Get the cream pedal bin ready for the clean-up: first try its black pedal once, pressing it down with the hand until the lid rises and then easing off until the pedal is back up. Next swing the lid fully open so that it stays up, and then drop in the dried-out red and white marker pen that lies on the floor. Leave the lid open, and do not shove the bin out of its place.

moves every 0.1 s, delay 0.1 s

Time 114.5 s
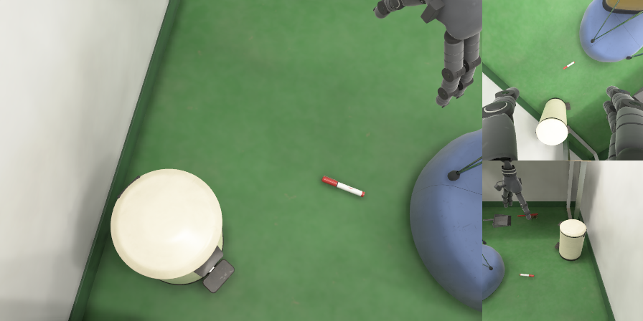C573 R578666352499600500554500416152t500408677i515590678m485590678e571565457

R501499499
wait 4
R501498500
hold
hold
hold
R501500498t500501500i500499500m500499500
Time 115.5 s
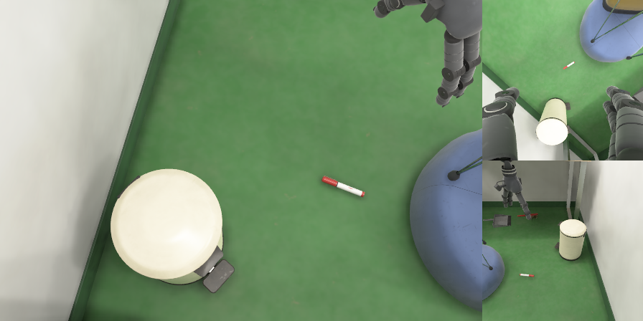C573 R578666352499600500554500416152t500408677i515590678m485590678e571565457

R499505492499501502500t500509500i500491500m500491500e498501497
R495512485498502503500t500512500i500488500m500488500e495507493
R490521476497503505500t500511500i500489500m500489500e491514488
R486528469496504507500t500509499i500490499m500490499e487517482
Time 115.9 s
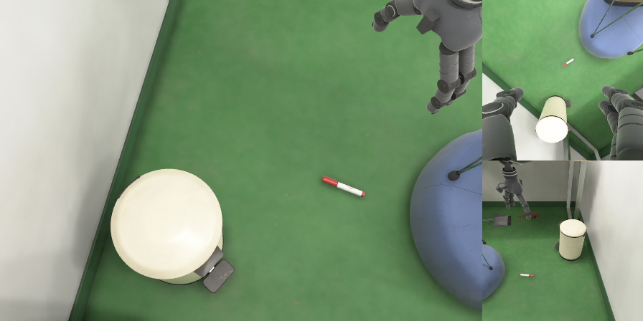C573 R576670348497600498552500415139t500418677i515580679m485580679e569568455

R484531464496504508500t500507500i500489500m500489500e487525479
R484533462495504508500t500506500i500489500m500489500e493532479
R484534462495504509500t500506500i500489500m500489500e497535481
R484533463495505509500t500507500i500489500m500489500
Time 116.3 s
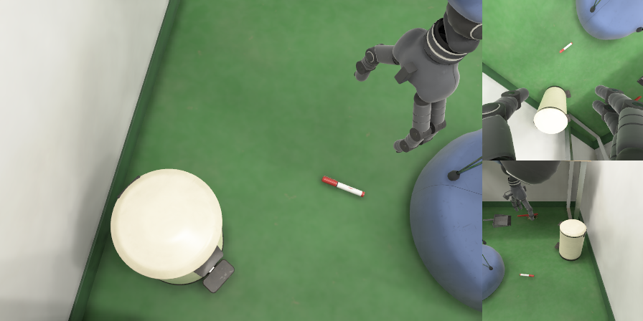C573 R568684332486599492547500412118t500427677i515568678m485568678e564580444

R483534463495505508500t500507500i500489500m500489500
R482534463495504508500t500508500i500489500m500489500
R482534463495504507500t500508500i500489500m500489500
R482533464496504507500t500509499i500488497m500488497
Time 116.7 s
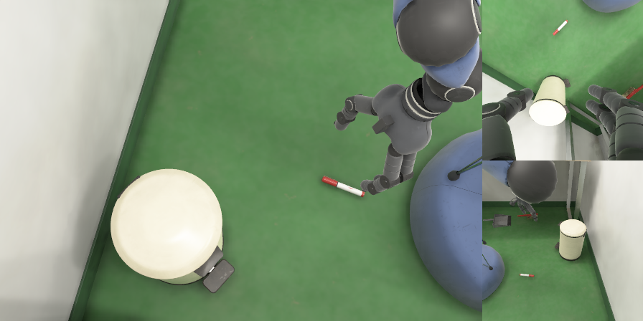C573 R560700316475596488541499409097t500435677i515555678m485555678e563597434

R480534464496505507500t500509499i500492497m500492497
R480534465496505506500t500509500i500495497m500495497
R479533465496504505500t500509500i500498497m500498497e512530486
R479533465496504505500t500508497i500499500m500499500e511529484
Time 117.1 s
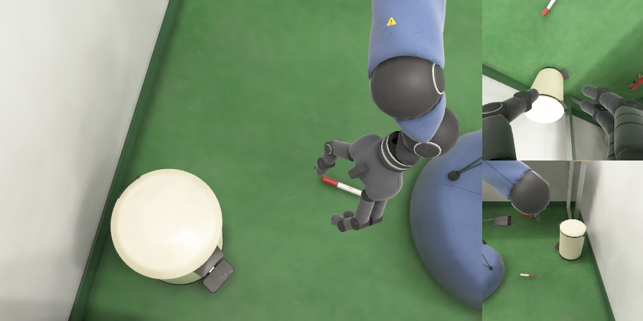C573 R550715300467593486535498406076t500446676i515545675m485545675e565611424

R478534466496504505500t500506500i500495498m500495498e506524480
R477534466497504504500t500502500i500500499m500500499
R477534467497504504500t500505500i500497499m500497499
R476534467497504504500t500512498i500495500m500495500
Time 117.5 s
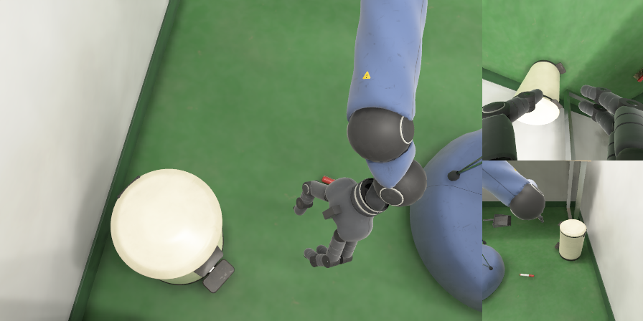C573 R540730286461591485529496404067t500452676i515542673m485542673e567624413

R475534468497504503500t500502500i500499500m500499500
R474533467497504502500t500503500i500498500m500498500
R474534468498504501500t500495497i500505500m500505500e496515463
R473534469498504501500t500497497i500504500m500504500
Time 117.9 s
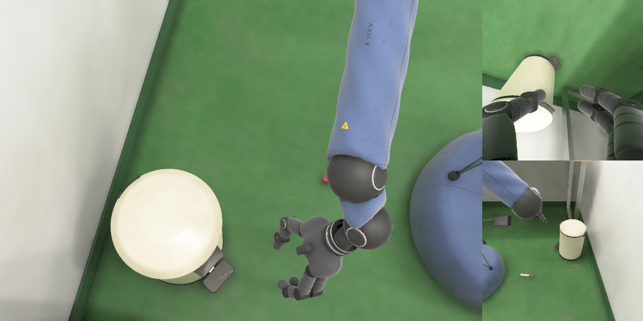C573 R529746271458590485523494403059t500458675i515539673m485539673e568633399

R472533469498503501500
R473533471499503500500
R472532471499504500500
R475530473499504499500
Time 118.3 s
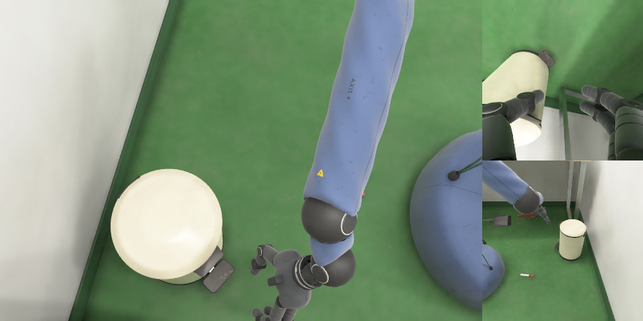C573 R517761258458589486518493402065t500455672i515543673m485543673e567639380

R481522480
R487513487499501500500
R494506494
hold
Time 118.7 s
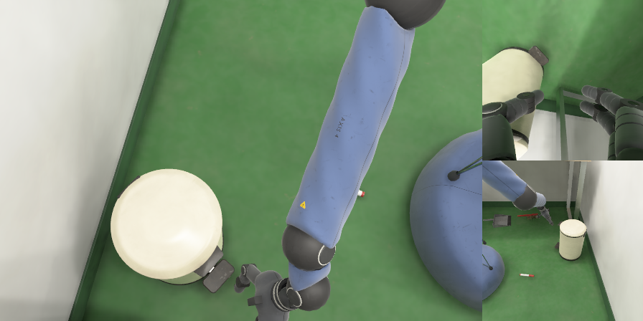C573 R510771250458590486514492401065t500455672i515543673m485543673e568643365

R500499500
hold
hold
R501501500
R501506500e498506497
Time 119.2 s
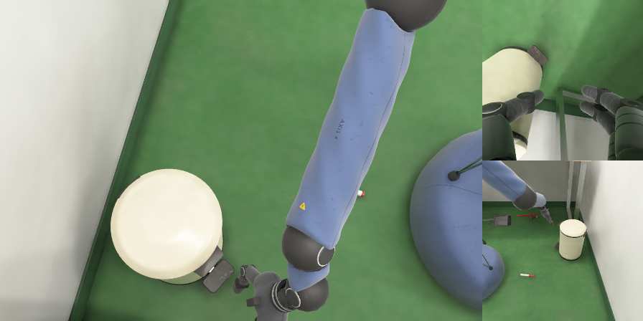C573 R509771250458590486515491401065t500455672i515543673m485543673e568644364

R501513500e498514498
R500518500e499520499
R500522500e501522497
R500523500e502522495
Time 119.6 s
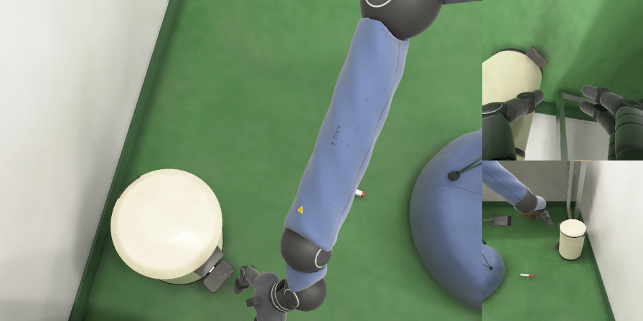C573 R509778250458590486514491401065t500455672i515543673m485543673e568649364

R501521500e502521496
R501517500e500520498
R501517500e500520499
R500517500e500520498
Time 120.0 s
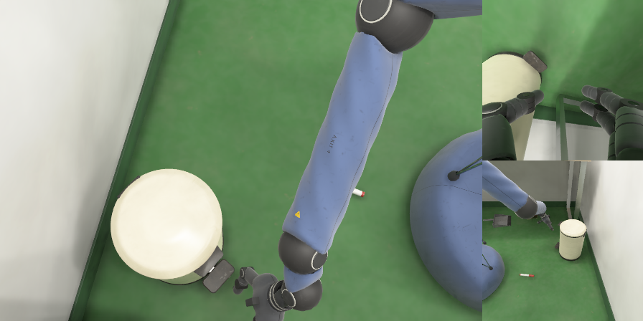C573 R510788250458590486514491401065t500455672i515543673m485543673e568658363

R500518500e500520497
R500517500e500520498
R501519500e501521498
R501518500e500521498
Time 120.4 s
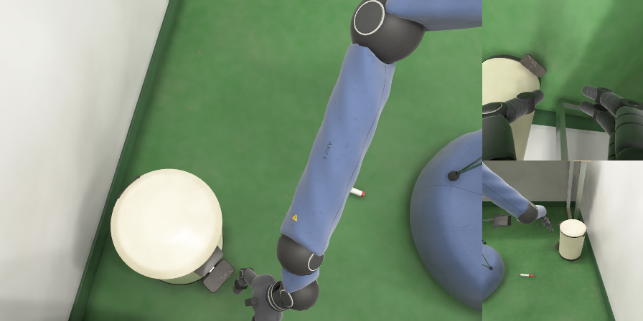C573 R509796250458590486514491401065t500455672i515543673m485543673e568666363

R501518500e500521498
R500518500e500521498
R500518500e500521498
R500518500e500521498
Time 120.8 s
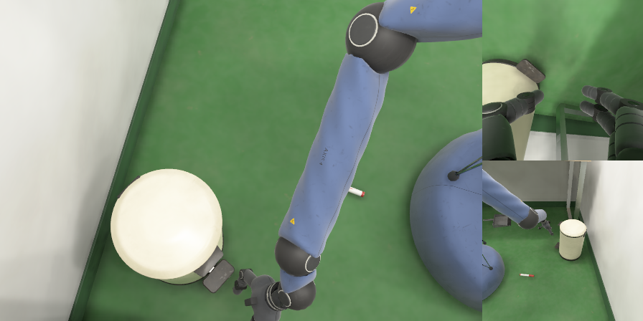C573 R510805250458590486514491401065t500455672i515543673m485543673e568675363

R500519500e501521498
R501517500e501520498
R501516500e500520498
R500514500e499519500
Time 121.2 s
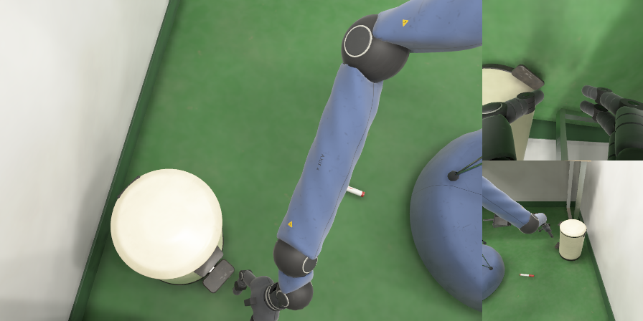C573 R510814250458590486514491401065t500455672i515543673m485543673e568683363

R500511500e499518501
R500505500e499511500
hold
hold
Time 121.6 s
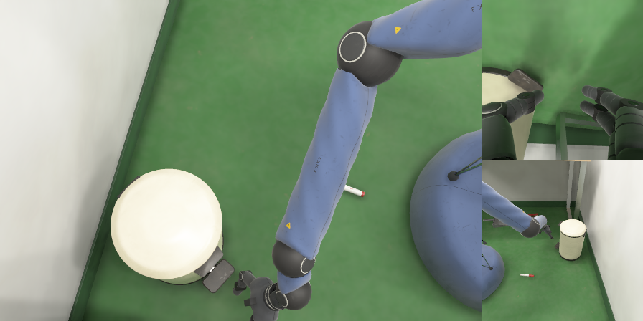C573 R510818250458590486514491401065t500455672i515543673m485543673e568690364

hold
hold
hold
R494505505
R487512512
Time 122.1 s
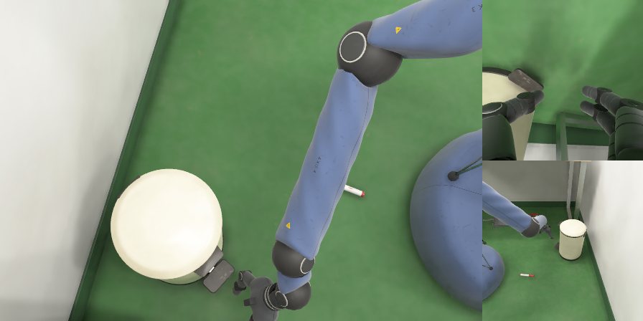C573 R509818250458590486515491401065t500455672i515543673m485543673e568690364

R480519519
R476524522
R480526518
R487525512
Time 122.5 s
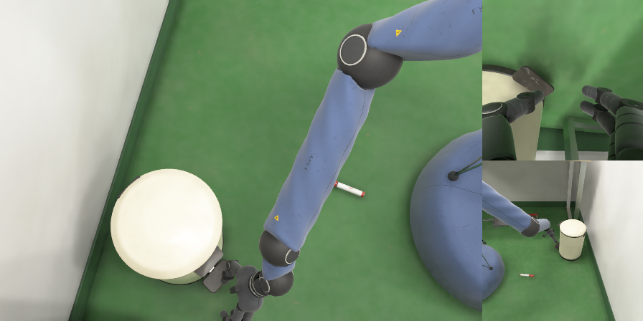C573 R500828259458590486514492401065t500455672i515543673m485543673e568690363

R494519506
R498513503
R501510500
R501513500
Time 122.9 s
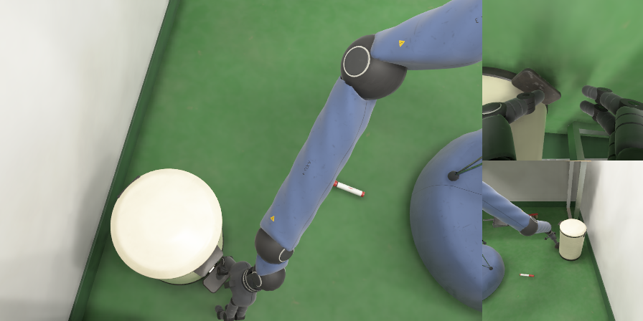C573 R498835261458590487514492401064t500456671i515543673m485543673e569692358

R501516501
R501517501t500498502
R501516500
R501515500t500496503
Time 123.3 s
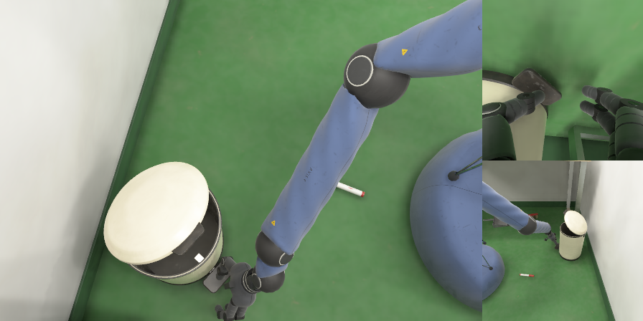C573 R498839261458590489514494401063t500457671i515543673m485543673e571693354

hold
hold
Rt500497502
Rt500497502
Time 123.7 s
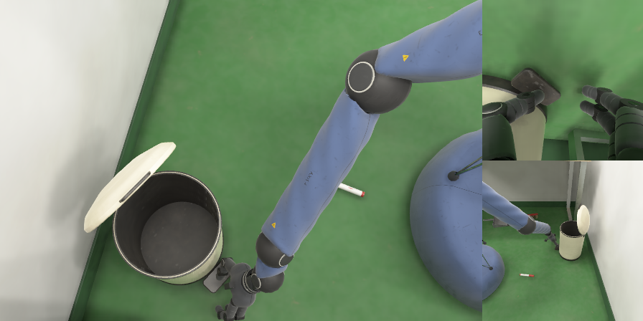C573 R498841261458590488514493401065t500456672i515543673m485543673e572694352

hold
R500499501
R500495501t500496501
R500491501
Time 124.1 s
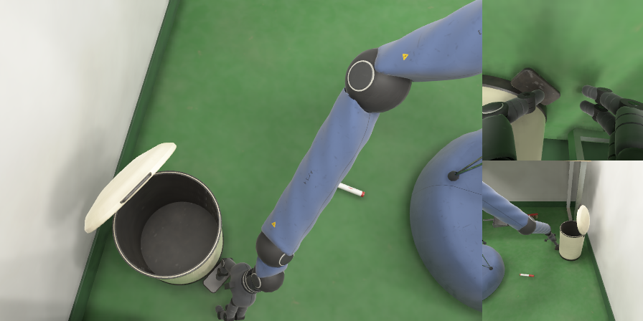C573 R498841261458590487514493401065t500455673i515543673m485543673e572694353

R500487500499500500500
R500487500t500499499
R501487499t500500499e494495507
R501484500500499500500t500501499
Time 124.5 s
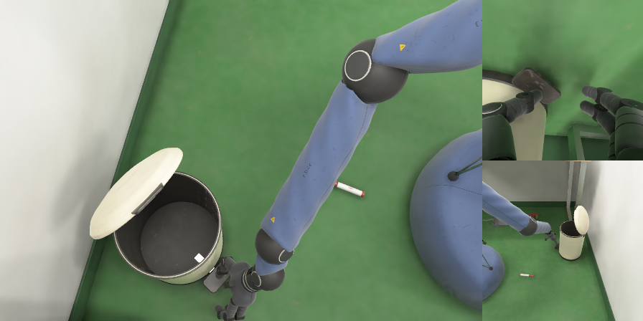C573 R498836261458590487514492401068t500452673i515543673m485543673e570693357

R501478500502498501500t500502499
R504472499505494503500
R506468498509490504500t500502500
R508466498511489505500t500501500
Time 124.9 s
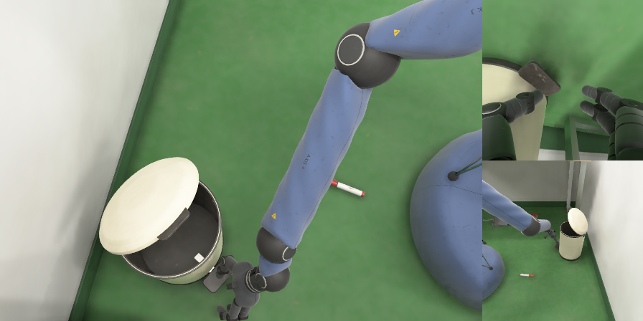C573 R499826261456589488521497402066t500454672i515543673m485543673e566689363

R508465497512488505500
R508464497513487505500
R508464497513487506500e485483500
R507465498512488506500e485484499
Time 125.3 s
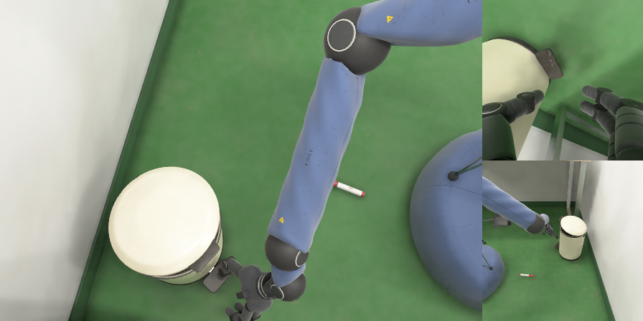C573 R502811260451587495538517409066t500455672i515543673m485543673e560683366

R507466498512488505500
R507466498513487505500
R506467499513487506500
R505468499513487506500
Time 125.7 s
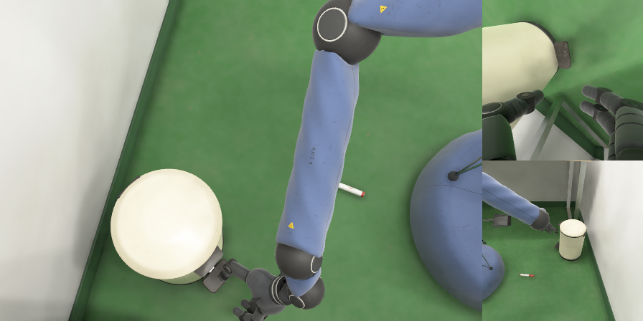C573 R505797259444583500552535423066t500455672i515543673m485543673e554676367

R504469500513488506500
R504470501512488505500
R503470501512488505500
R502472502513488506500
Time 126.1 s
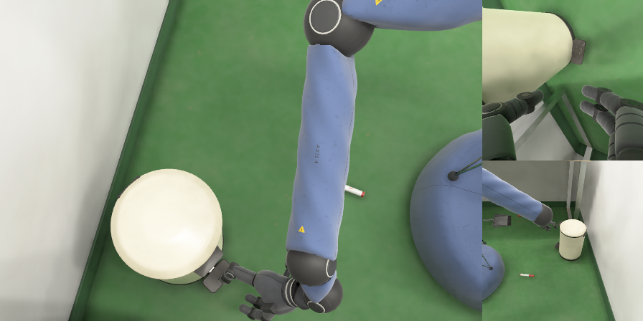C573 R507783260437577502562553442066t500455672i515543673m485543673e549670367

R502473502513487506500
R501473502513487506500
R500474503512488506500
R500475504512488506500
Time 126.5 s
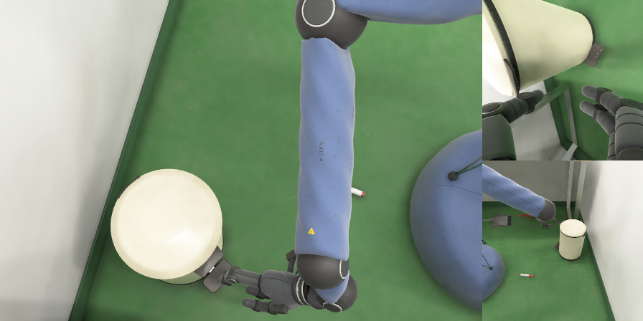C573 R508772261429571503566567465066t500455672i515543673m485543673e545663367

R499475505512488506500
R499478505512489505500
R498480505511490505500
R498484503508492504500
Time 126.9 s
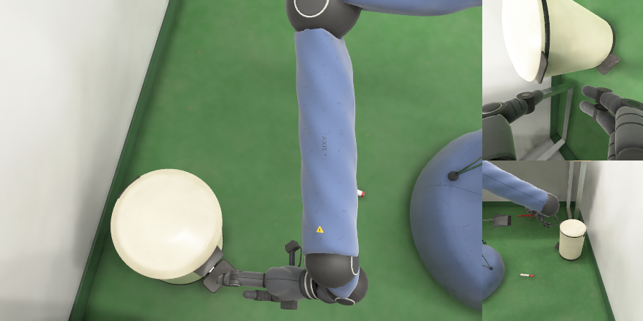C573 R507762263423564501564576490066t500455672i515543673m485543673e540656367

R499489502506494503500
R500494501
hold
R501499500
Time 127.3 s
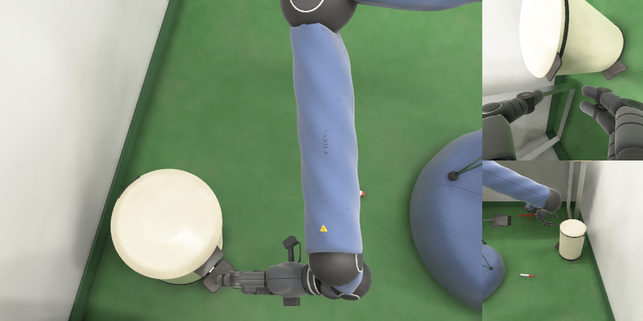C573 R506758264421561500562579500066t500455672i515543673m485543673e537651366

hold
hold
hold
R501497499
R502496499
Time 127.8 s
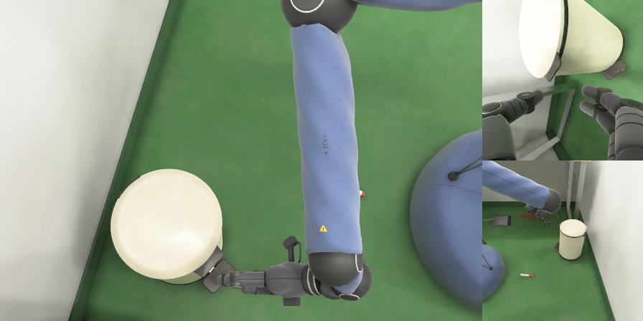C573 R506759264421562500562579500066t500455672i515543673m485543673e537651366

hold
hold
hold
R491499504e492485494
R481499508
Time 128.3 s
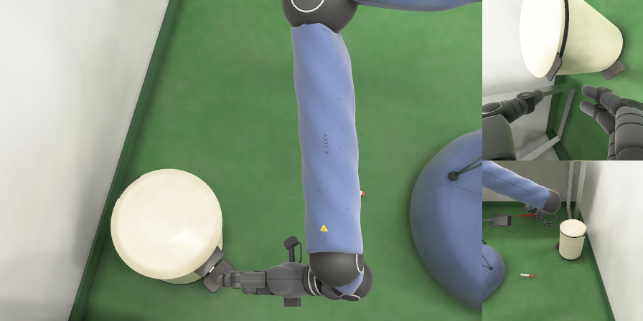C573 R507758264421562500562579500066t500455672i515543673m485543673e538652366

R472498511
R470500514
R473499513
R481497511
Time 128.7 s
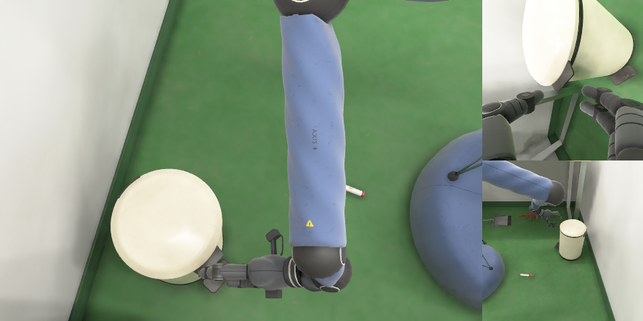C573 R496759268421561500561579500066t500455672i515543673m485543673e532640365

R488492508
R493487505
R497480501500498499500
R498473501500497499500
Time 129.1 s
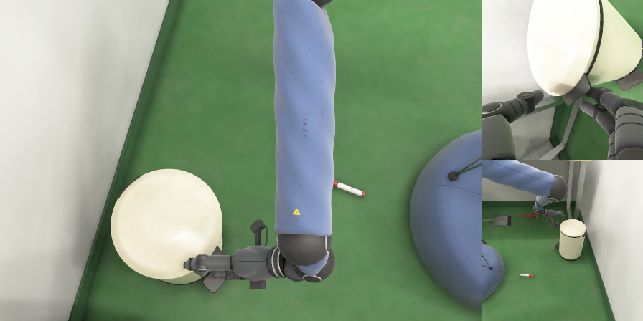C573 R489756272421561500561579500066t500455672i515543673m485543673e530635367

R496465503500496499500
R493460505500495498500i500498500
R489453508501494497500
R487449509501494497500i500497500e496463529
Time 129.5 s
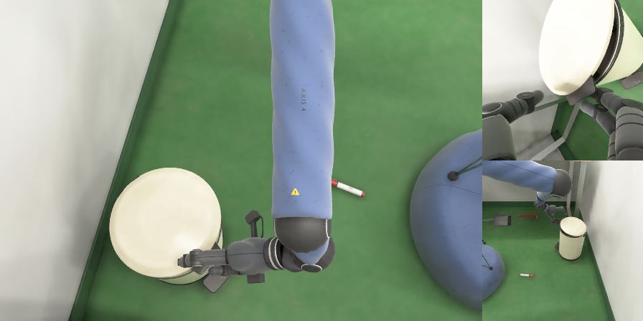C573 R488743273423563495563578503067t500455672i515545674m485543673e528625375

R485448511500494497500e498460532
R482449514500493497500i500496500e502459536
R479452517501493498500
R476453520501493498500i500496499
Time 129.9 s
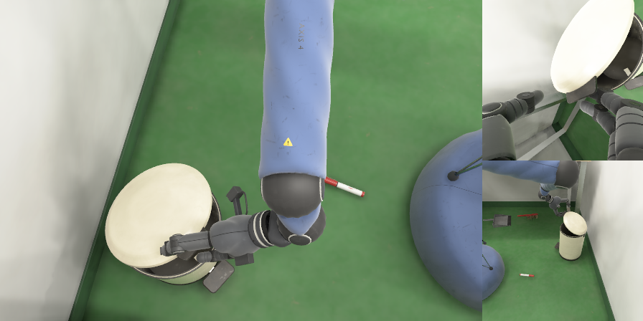C573 R481722278426567488566575510067t500455672i515545674m485543673e527608389

R473457523501493497500i500496499
R470461525501493497500i500496499
R467465527500493497500
R467469528500493497500e516482537
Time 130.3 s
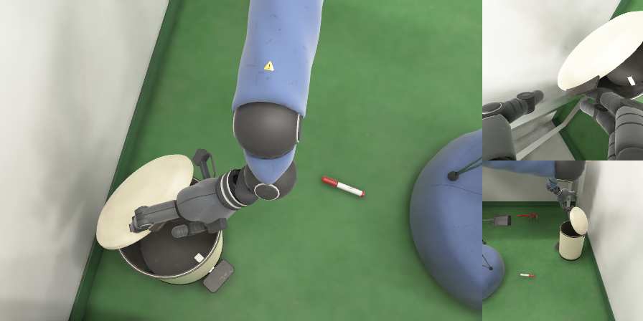C573 R470704287430570482567572518066t500455672i515543673m485543673e532596407

R466473530501493498500e515485533
R467478529501494498500e514491526
R471486526500495498500e512495520
R474489523500496499500i500499500e509497516
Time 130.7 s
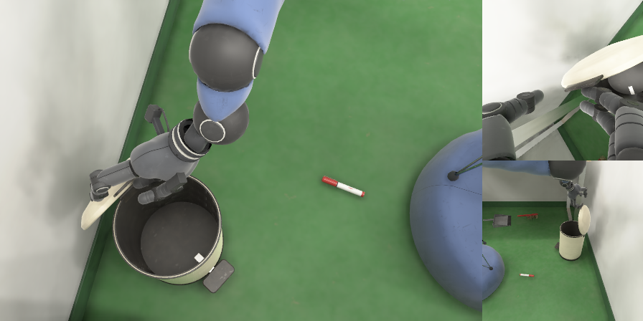C573 R455693300436572476568569526065t500455672i515542673m485543673e538589421

R478492520501496499500e506498512
R482495517501496499500i500501500e505500508
R485495513e503500505
R489496511500499500500e502500504
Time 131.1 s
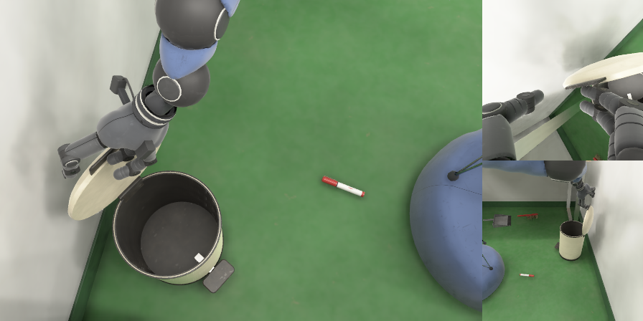C573 R445690309439574472568567530065t500455672i515541673m485543673e542588426

R490496509i500502500
R492497508
R495498505500500500500
hold
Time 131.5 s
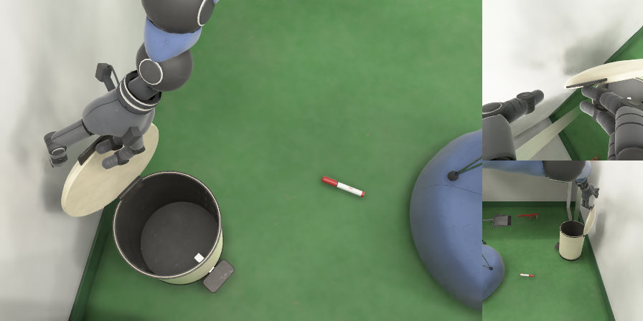C573 R440690313439574472567567531065t500455672i515543673m485543673e543587428

R501497500
hold
R501498500
hold
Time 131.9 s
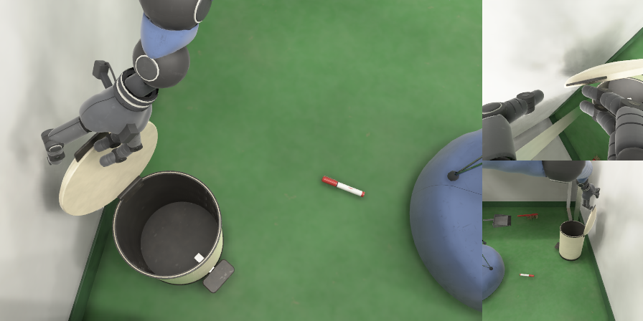C573 R439690313439574472568567531066t500455672i515543673m485543673e543587428

R506498497499501500500t500505494i500491487m500492487
R515496493498504499500t500512487i500488487m500488487
R526497488496509499500t500512488i500489489m500489489
R537499484493513499500t500508492i500491496m500491496
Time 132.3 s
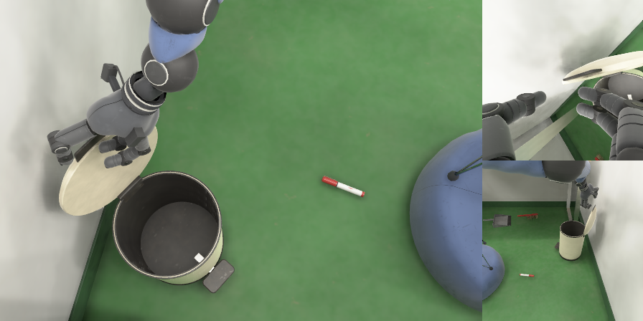C573 R443689311439574473569567526048t500463664i515533662m485534662e543588428

R543505484492515498500i500496499m500497499
R545513486492516497500t500502499i500496500m500495500e494506493
R543521490492516497500t500502500i500498500m500497500e494509491
R541530495491516497500t500495503m500498499e496514493
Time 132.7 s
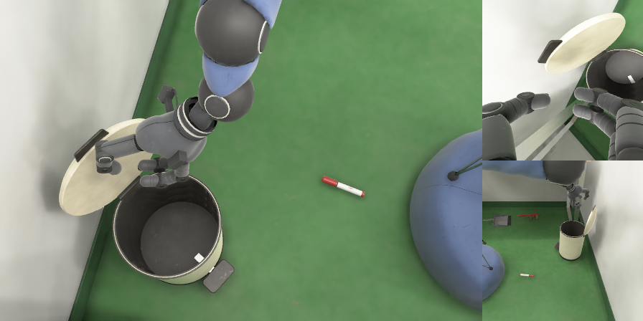C573 R461693305436573478575566502036t500469658i515528660m485528660e542590427

R539537500491516497500t500504498i500494498m500494498e496516493
R537540503492516498500t500503498i500499499m500498499
R536540503492516498500t500508497i500497499m500496499
R535539504492515497500t500502501i500502501m500503501
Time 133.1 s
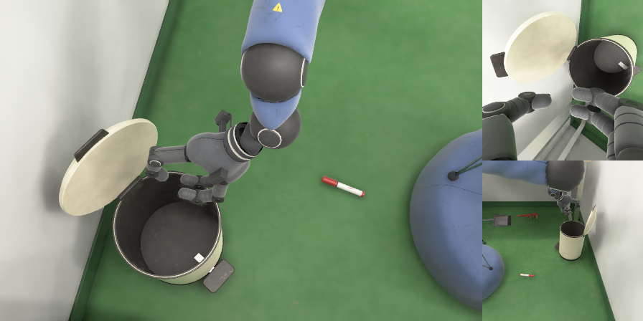C573 R478710306434573484574562475030t500471658i515524659m485524659e540596423

R536540505492515497500
R536540506493515497500t500499501m500503501e497524490
R535539506493515496500e497523488
R536539507493515496500e498524488
